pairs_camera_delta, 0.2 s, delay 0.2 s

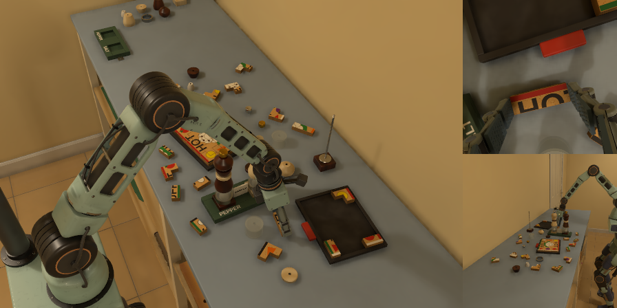R 140 185 1360, 23 63 74, 28 69 -67, 77. Base. Camera 1135, 0 -70 -72

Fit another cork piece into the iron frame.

position x=+2 y=-16 z=-16 grip=-5 | base forward=+0 left=+0 turn_left=+0.0
